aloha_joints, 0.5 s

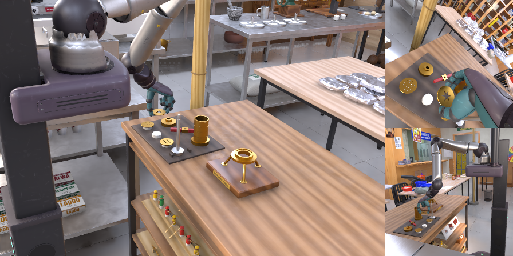R joints -21 79 36 101 50 -57 -41, 415 335 124, 0 0 -100, 99 11 0, 47, tips 15 14 124, 24 76 125, 6 76 125, -10 41 61, -21 40 56. Torso joints 935. Base. Camera -172 -894 750, 46 77 -45, 87 -49 5
[-0.361, 1.377, 0.622, 1.756, 0.880, -0.988, -0.711, 0.49, 0.015, 0.014, 0.124, 0.024, 0.076, 0.125, 0.006, 0.076, 0.125, -0.010, 0.041, 0.061, -0.021, 0.040, 0.056, 0.935, 0.000, 0.000, 0.000]

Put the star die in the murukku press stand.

[-0.094, 1.124, 0.614, 1.994, 0.839, -0.872, -0.751, 0.34, 0.015, 0.019, 0.124, 0.024, 0.073, 0.125, 0.006, 0.074, 0.124, -0.010, 0.041, 0.061, -0.021, 0.040, 0.056, 0.936, 0.000, 0.000, 0.000]
